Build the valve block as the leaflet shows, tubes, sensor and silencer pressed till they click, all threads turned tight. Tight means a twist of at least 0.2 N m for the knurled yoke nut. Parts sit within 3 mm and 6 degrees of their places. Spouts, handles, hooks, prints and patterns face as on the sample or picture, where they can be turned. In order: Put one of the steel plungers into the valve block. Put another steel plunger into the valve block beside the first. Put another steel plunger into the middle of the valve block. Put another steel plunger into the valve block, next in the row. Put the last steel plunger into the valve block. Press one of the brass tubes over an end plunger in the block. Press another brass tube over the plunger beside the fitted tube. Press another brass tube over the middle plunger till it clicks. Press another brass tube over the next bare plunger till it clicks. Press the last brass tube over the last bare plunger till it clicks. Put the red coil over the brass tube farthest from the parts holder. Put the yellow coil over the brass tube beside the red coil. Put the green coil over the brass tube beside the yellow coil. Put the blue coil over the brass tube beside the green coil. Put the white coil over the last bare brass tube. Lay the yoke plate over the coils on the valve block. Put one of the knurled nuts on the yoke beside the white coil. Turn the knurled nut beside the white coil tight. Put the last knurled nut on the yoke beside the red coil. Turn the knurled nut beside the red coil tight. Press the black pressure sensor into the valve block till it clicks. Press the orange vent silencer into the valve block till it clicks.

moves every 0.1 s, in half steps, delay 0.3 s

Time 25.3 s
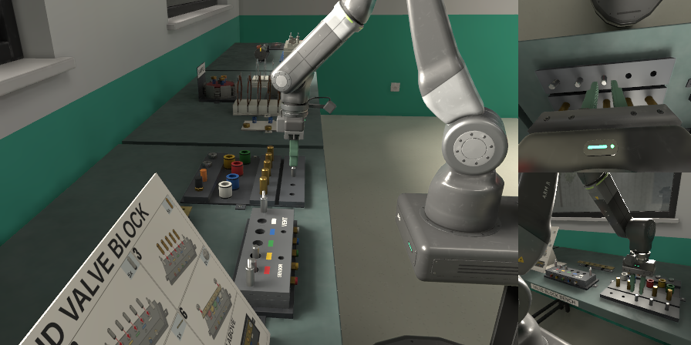C523 R521608524500600500489500401024e564476487

R502528499
R502524499500500500476
R502514500
R500506500
hold
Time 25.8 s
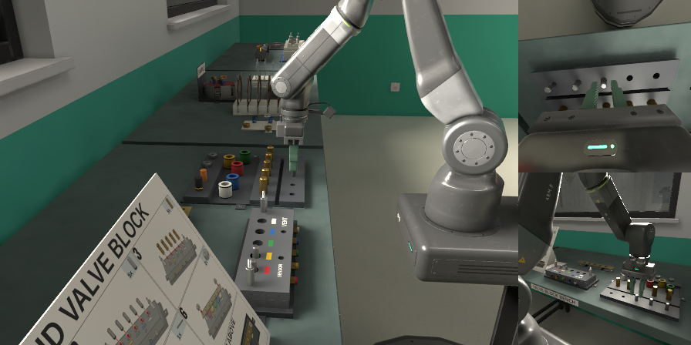C523 R521612524500600500489500401024e561478488

R500500498
hold
hold
R500488498
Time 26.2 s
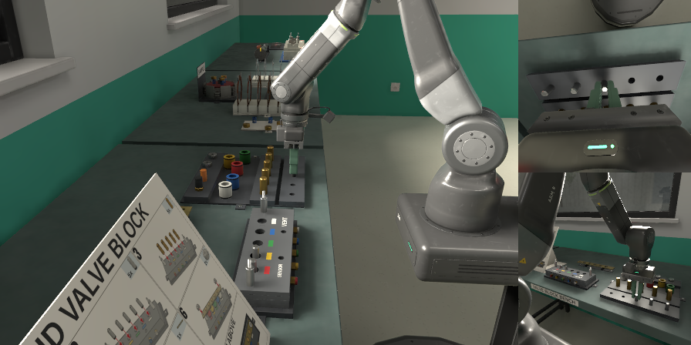C523 R521615524500600500489500401011e560479489

R500474498
R502448499
R500430492
R492434463
R483450432
R480468411
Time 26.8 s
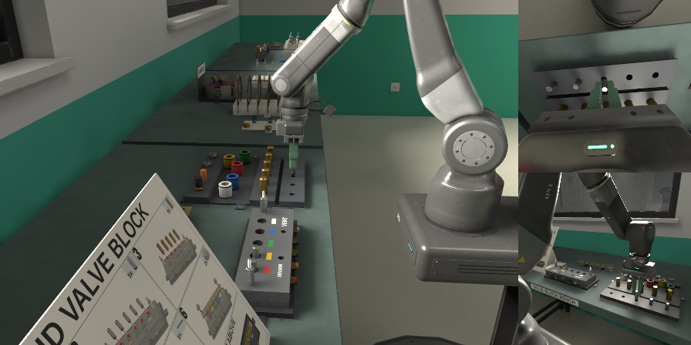C523 R521609524500600500489500401011e564477487

R478482404
R476488402
R476490402
R474492401
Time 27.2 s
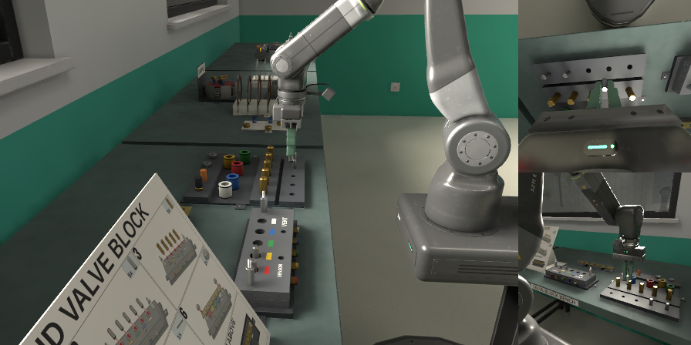C523 R519598514500600500489500401011e573472478

R474492401
R476490402
R476490402
R474492401
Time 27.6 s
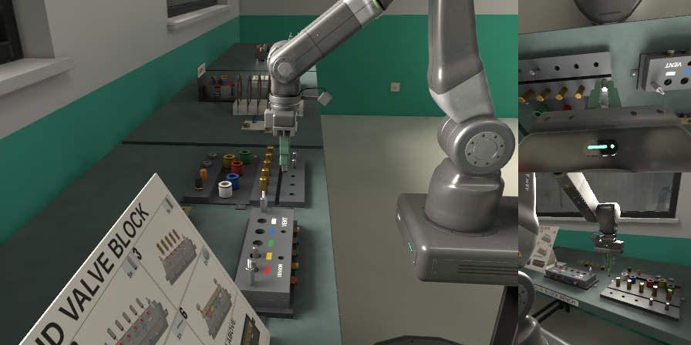C523 R512595489500600501489501401011e575471469

R474494401
R476502402
R476512402
R476518404
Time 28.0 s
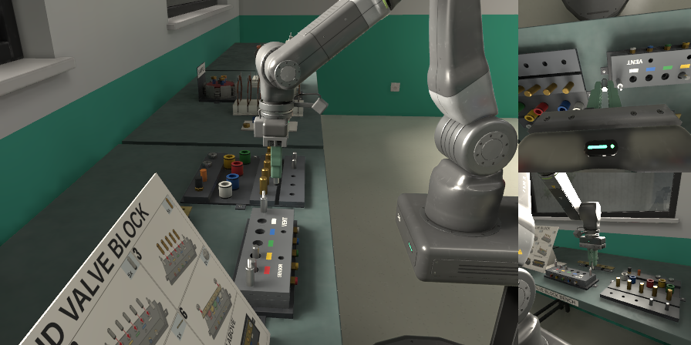C523 R507593467500600501489501401011e574471462

R475522408
R478528419
R485536435
R492534463
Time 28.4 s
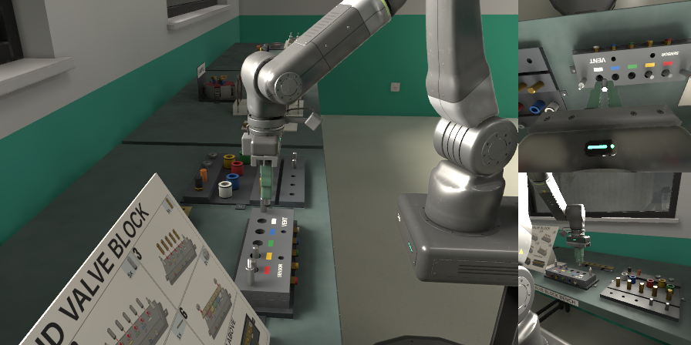C523 R501595445501600501489501401011e569474453

R497526489
R500512500
hold
R503498503
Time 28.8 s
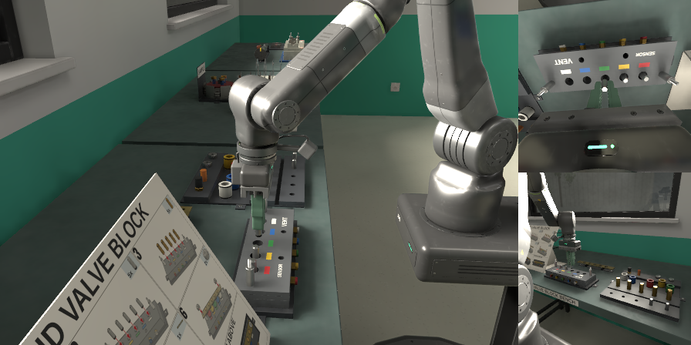C523 R498603431501600501489501401011e562478445

hold
hold
hold
hold
